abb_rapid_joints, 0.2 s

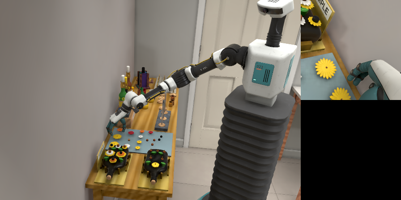R joints -2 54 59 56 -34 5, 345 -695 46, 0 1 -100, 87 -49 -1, 62, tips 15 8 124, 24 85 125, 6 85 125, -10 40 66, -22 40 59. Torso joints 426. Base. Camera 1440 233 977, -75 -48 -45, -55 83 4
MoveAbsJ [-2.0,54.5,59.1,56.4,-33.9,5.2], vmax, fine, tool0;
g_MoveTo 62.1;
Set_thumb [15.1,8.1,124.2];
Set_index [24.1,85.5,125.2];
Set_middle [6.3,84.9,125.1];
Set_ring [-9.9,40.3,66.1];
Set_little [-21.6,39.6,59.2];
Set_torso [425.7];
Set_base [0.0,0.0,0.0];

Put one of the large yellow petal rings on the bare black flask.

MoveAbsJ [1.0,52.3,54.7,56.3,-32.7,1.3], vmax, fine, tool0;
Set_thumb [15.2,8.1,124.2];
Set_index [24.1,85.7,125.2];
Set_middle [6.3,85.1,125.2];
Set_ring [-9.9,40.4,65.8];
Set_little [-21.4,39.7,58.6];
Set_base [-0.1,0.0,0.0];
